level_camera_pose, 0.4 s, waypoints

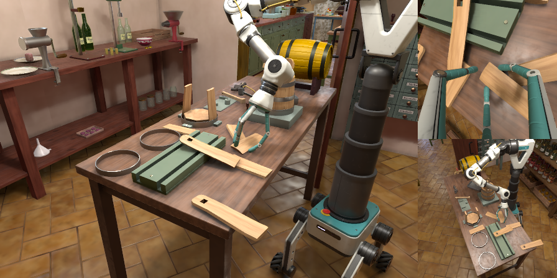R 113 492 931, -42 87 -26, 53 47 71, 60, tips 0 -33 199, 34 17 200, -34 17 200. Base. Camera 517, 0 45 89, 100 0 0
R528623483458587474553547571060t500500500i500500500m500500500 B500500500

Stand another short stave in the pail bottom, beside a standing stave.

R528623483457587476556547568040t500503498i488495497m512496497
